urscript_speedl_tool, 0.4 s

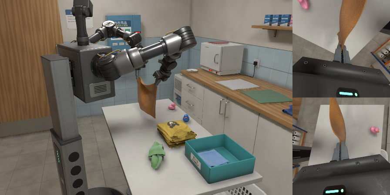R 61 439 1494, -37 79 49, 80 0 59, 3. L -71 441 1673, 0 100 0, -80 0 -60, 3. Base. Camera 1533, -1 34 94, 100 2 0

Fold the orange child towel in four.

speedl(in_tool([0.001, 0.000, 0.002, 0.00, 0.00, 0.00]), a=5) # right
rq_move(255) # right
speedl(in_tool([0.000, -0.001, 0.000, 0.00, 0.00, 0.02]), a=5) # left
rq_move(255) # left
set_base([0.000, 0.000, 0.000])
